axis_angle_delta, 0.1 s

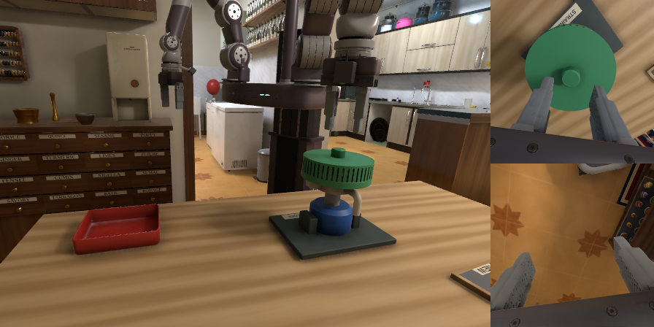R 321 -260 226, 0 0 -100, 0 100 0, 94. L 358 469 238, 0 0 -100, -19 98 0, 44. Base. Camera 873 717 305, -68 -68 -27, -72 70 3

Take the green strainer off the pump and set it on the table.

right position: 0.0 0.0 0.0; rotation: 0.96 -0.26 -0.06 0.1
left position: 0.0 0.0 -1.6; rotation: -0.82 0.57 -0.03 0.1
base: 0.0 0.0 0.0
